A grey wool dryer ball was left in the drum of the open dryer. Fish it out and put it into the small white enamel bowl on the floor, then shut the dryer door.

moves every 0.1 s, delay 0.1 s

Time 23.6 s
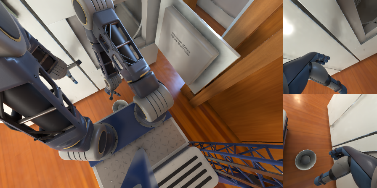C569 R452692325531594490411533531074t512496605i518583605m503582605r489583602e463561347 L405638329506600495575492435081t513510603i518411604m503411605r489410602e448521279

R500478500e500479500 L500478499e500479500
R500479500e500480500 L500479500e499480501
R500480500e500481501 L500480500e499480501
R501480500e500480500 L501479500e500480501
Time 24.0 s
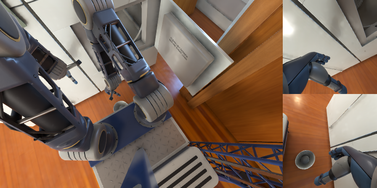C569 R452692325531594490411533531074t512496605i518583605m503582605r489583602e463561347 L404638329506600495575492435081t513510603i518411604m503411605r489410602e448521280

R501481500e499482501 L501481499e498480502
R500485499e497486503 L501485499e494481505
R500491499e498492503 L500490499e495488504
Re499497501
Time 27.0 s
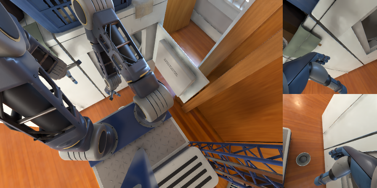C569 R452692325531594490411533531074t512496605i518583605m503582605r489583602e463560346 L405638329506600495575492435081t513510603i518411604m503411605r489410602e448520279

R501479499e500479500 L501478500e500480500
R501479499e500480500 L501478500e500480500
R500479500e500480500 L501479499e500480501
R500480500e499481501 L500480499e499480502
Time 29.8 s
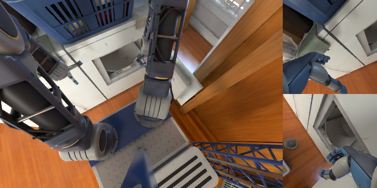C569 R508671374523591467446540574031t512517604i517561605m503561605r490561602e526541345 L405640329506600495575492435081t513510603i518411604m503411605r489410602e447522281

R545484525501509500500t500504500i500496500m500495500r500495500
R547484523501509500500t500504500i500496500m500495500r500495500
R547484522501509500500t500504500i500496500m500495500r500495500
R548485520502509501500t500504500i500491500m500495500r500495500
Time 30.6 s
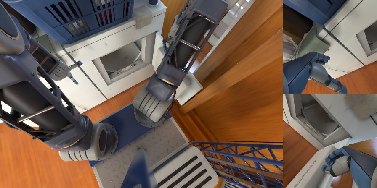C569 R548658393513593465466537587009t513528605i517550605m503549605r490549602e551543335 L405640329506600495575492435081t513510603i518411604m503411605r489410602e447522281

R550488515502507500500t501513495i500492497m500496498
R548493515502507500500t500504499i500498500m500499500
R538512511501506500500t501509498i500496499m500497500
R525532506501504500500t501508497i500495498m500498499
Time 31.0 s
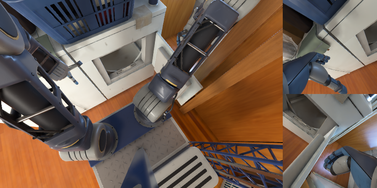C569 R569655399509594466476535590000t513535602i517546604m503546605r490549602e559550335 L405640329506600495575492435081t513510603i518411604m503411605r489410602e447522281

R511544502t500495502i500502501m500502501
R503546499m500503501
R498542498t500494502i500502501
R497532498
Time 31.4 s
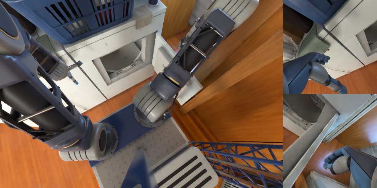C569 R573674400508594466478535591002t513533604i517547605m503547605r490549602e565562341 L405640329506600495575492435081t513510603i518411604m503411605r489410602e447522281

R499517498
R500505499
hold
hold
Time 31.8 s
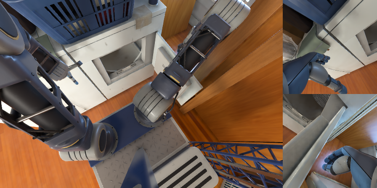C569 R573681400508594466478534591004t513531604i517548605m503548605r490549602e565565343 L405640329506600495575492435081t513510603i518411604m503411605r489410602e447522281

hold
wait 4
R493498493
R485498488
R480499486501500500500
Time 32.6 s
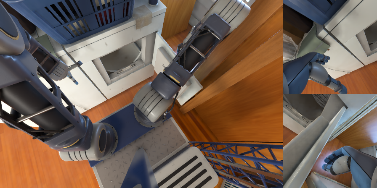C569 R571680398508594467478534591004t513531604i517548605m503548605r490549602e564563342 L405640329506600495575492435081t513510603i518411604m503411605r489410602e447522281

R477499486502499500500
R473499484503498501500
R468499482503497502500
R461499482505496501500
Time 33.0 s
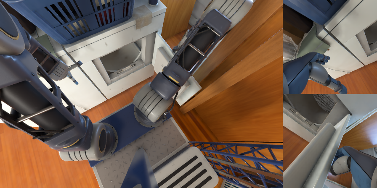C569 R560680393508595470476531592004t512531604i517548605m503548605r490549602e562558341 L405640329506600495575492435081t513510603i518411604m503411605r489410602e447522281

R456499484506495501500
R451499485505494502500
R449499486504493502500
R449500489505492502500
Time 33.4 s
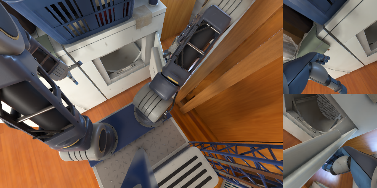C569 R541680386508597477468524592004t513531604i517548606m503548605r490549602e556555342 L405640329506600495575492435081t513510603i518411604m503411605r489410602e447522281

R449503492506492502500
R449506496507493503500e489510516
R449508500507494504500
R451509505507495504500
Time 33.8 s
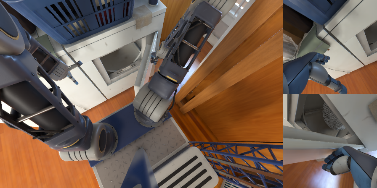C569 R519683384506599487458514589004t513531604i517548605m503548605r490549602e551558349 L405640329506600495575492435081t513510603i518411604m503411605r489410602e447522281

R452510508507495503500
R456508512506496503500
R460506514505497503500
R466504516504498502500
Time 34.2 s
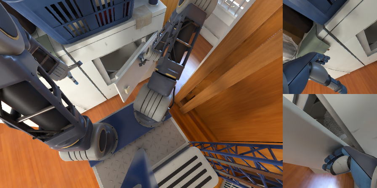C569 R499687389502600496451504587004t513531604i517548605m503548605r490549602e542565358 L405640329506600495575492435081t513510603i518411604m503411605r489410602e447522281

R471503516503498501500
R477501515
R481500514
R484499514
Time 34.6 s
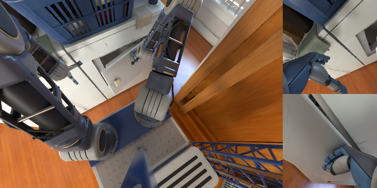C569 R487688396500600500449500586004t513531604i517548605m503548605r490549602e533568363 L405640329506600495575492435081t513510603i518411604m503411605r489410602e447522280

R486499513
R489498511
R491499509
R492499508
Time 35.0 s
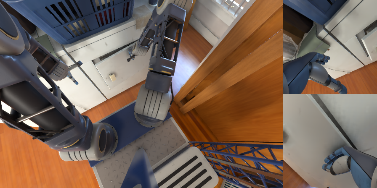C569 R481688402500600500449500586004t513531604i517548605m503548605r490549602e527568364 L405640329506600495575492435081t513510603i518411604m503411605r489410602e447522280

R493499507
hold
hold
R500499500
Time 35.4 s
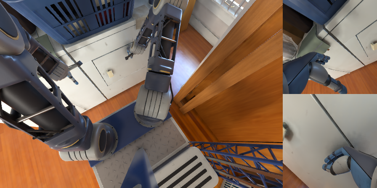C569 R479688404500600500449500586004t513531604i517548605m503548605r490549602e525568365 L405640329506600495575492435081t513510603i518411604m503411605r489410602e447522280

hold
R501499498t500494500i500506500m500506500r500506500
R506500492t500487500i500513500m500511500r500510500e511502499
R512502485499500500500t500495500i500505500m500505500r500505500e516502498
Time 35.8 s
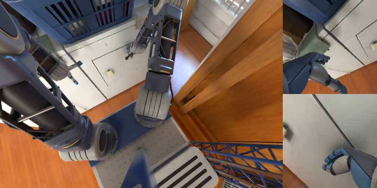C569 R479688404500600500449500586010t513528604i518551605m503551605r490552602e527569365 L405640329506600495575492435081t513510603i518411604m503411605r489410602e447522280

R517504478t500487500i500513500m500513500r500509500
R519505475498499499500t500478500i500521500m500520500r500521500
R518505475t500472500i500528500m500528501r500528501
R516504478498500499500i500521499m500521501r500521500
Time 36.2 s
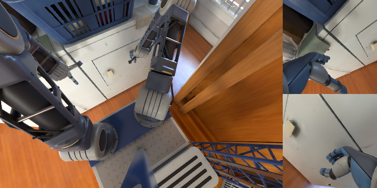C569 R487690395501600498449503586050t513508605i518572606m503570606r490570603e534569363 L405640329506600495575492435081t513510603i518411604m503411605r489410602e447522281

R514503482t500486498m500515499r500512499
R511502486499500499500i500505498r500507499
R507501491i500503499r500505499
hold
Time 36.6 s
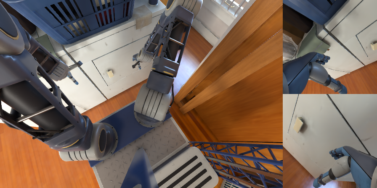C569 R492692388502600496449505586081t513490603i518587605m503589605r489588603e537569362 L405640329506600495575492435081t513510603i518411604m503411605r489410602e447522281

hold
hold
R500499499
hold
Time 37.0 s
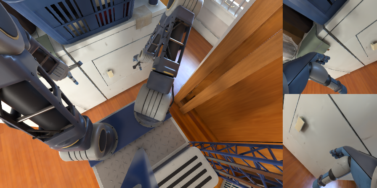C569 R492692387503600496449505586081t512489603i518589604m503590605r489590602e537569362 L405640329506600495575492435081t513510603i518411604m503411605r489410602e447522281

hold
hold
hold
hold
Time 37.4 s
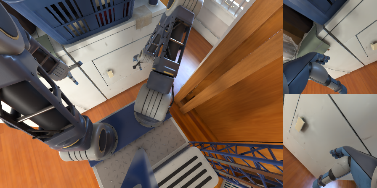C569 R492692387503600496449505586081t512489603i518589604m503590605r489590602e537569362 L405640329506600495575492435081t513510603i518411604m503411605r489410602e447522281

hold
hold
hold
hold
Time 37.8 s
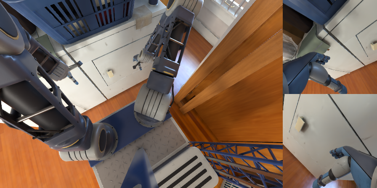C569 R492692387503600496449505586081t512489603i518589604m503590605r489590602e537569362 L405640329506600495575492435081t513510603i518411604m503411605r489410602e447522281

done
